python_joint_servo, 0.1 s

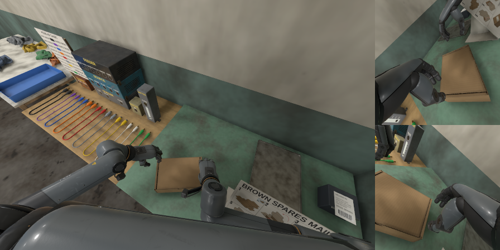R joints 6 41 -79 125 -30 -79 87, 332 -36 956, 12 2 -99, 99 3 12, 50, tips 17 13 124, 27 80 125, 6 79 125, -15 79 121. L joints -23 60 -21 133 55 -42 -23, 356 204 958, 3 -6 -100, -57 82 -7, 32, tips 17 -23 123, 26 -71 125, 6 -71 124, -15 -72 121. Torso joints 842. Base. Camera 124 8 1589, 60 7 -80, 12 -99 0
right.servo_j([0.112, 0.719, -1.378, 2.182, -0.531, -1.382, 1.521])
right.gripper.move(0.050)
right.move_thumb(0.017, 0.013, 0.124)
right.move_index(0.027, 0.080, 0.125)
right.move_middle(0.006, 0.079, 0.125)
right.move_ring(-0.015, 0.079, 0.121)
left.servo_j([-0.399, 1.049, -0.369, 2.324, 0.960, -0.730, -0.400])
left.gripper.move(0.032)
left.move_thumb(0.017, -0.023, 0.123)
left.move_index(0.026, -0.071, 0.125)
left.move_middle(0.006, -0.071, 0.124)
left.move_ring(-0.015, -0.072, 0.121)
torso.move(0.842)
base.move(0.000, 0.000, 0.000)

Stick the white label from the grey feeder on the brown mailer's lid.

right.servo_j([0.123, 0.875, -1.209, 2.340, -0.263, -1.406, 1.438])
right.gripper.move(0.041)
right.move_thumb(0.017, 0.016, 0.124)
right.move_index(0.027, 0.075, 0.125)
right.move_middle(0.006, 0.074, 0.125)
right.move_ring(-0.015, 0.074, 0.121)
left.servo_j([-0.333, 1.045, -0.437, 2.319, 0.947, -0.767, -0.439])
left.move_thumb(0.017, -0.022, 0.124)
left.move_index(0.025, -0.071, 0.125)
